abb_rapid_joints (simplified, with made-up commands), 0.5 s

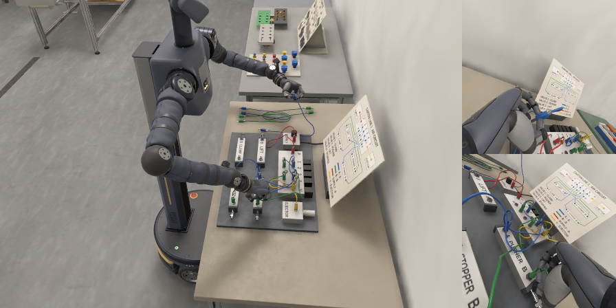R joints 47 87 -90 118 48 -13 19, 384 -328 76, 6 4 -100, 82 57 7, 0, tips 17 37 105, 19 56 107, 7 45 62, -10 43 56, -22 42 51. L joints -6 53 -12 104 126 -29 1, 487 221 198, 9 -97 -24, -100 -9 1, 2, tips 18 -34 106, 19 -57 108, 7 -45 62, -10 -42 56, -22 -42 51. Torso joints 780. Base. Camera 508 -1379 1250, -16 73 -66, 98 17 -4
T_ROB_R: MoveAbsJ [46.5,86.8,-90.4,118.2,47.6,-13.2,19.4], v10, fine, tool0;
T_ROB_R: g_MoveTo 0.0;
T_ROB_R: Set_thumb [17.1,37.2,105.4];
T_ROB_R: Set_index [18.7,55.5,107.2];
T_ROB_R: Set_middle [6.6,45.0,62.3];
T_ROB_R: Set_ring [-10.3,42.7,55.6];
T_ROB_R: Set_little [-22.0,42.0,50.8];
T_ROB_L: MoveAbsJ [-5.7,52.7,-11.6,104.4,125.6,-28.7,1.4], v10, fine, tool0;
T_ROB_L: g_MoveTo 1.9;
T_ROB_L: Set_thumb [18.2,-34.3,106.5];
T_ROB_L: Set_index [19.4,-57.4,107.7];
T_ROB_L: Set_middle [6.6,-45.1,62.4];
T_ROB_L: Set_ring [-10.0,-42.2,56.0];
T_ROB_L: Set_little [-21.9,-42.0,50.7];
Set_torso [779.8];
Set_base [0.0,0.0,0.0];

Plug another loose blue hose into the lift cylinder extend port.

T_ROB_R: MoveAbsJ [46.1,86.3,-90.6,117.5,46.8,-12.9,20.0], v10, fine, tool0;
T_ROB_R: Set_thumb [18.5,45.6,101.8];
T_ROB_R: Set_index [20.2,48.3,103.4];
T_ROB_R: Set_middle [6.6,44.3,63.0];
T_ROB_R: Set_ring [-10.6,42.1,56.1];
T_ROB_R: Set_little [-21.6,42.0,50.9];
T_ROB_L: MoveAbsJ [-5.5,52.7,-11.8,104.3,125.5,-28.6,1.6], v10, fine, tool0;
T_ROB_L: g_MoveTo 0.0;
T_ROB_L: Set_thumb [19.0,-42.8,102.3];
T_ROB_L: Set_index [20.3,-49.9,103.6];
T_ROB_L: Set_middle [6.6,-45.2,62.3];
T_ROB_L: Set_ring [-10.4,-41.7,56.7];
T_ROB_L: Set_little [-21.6,-42.0,50.5];
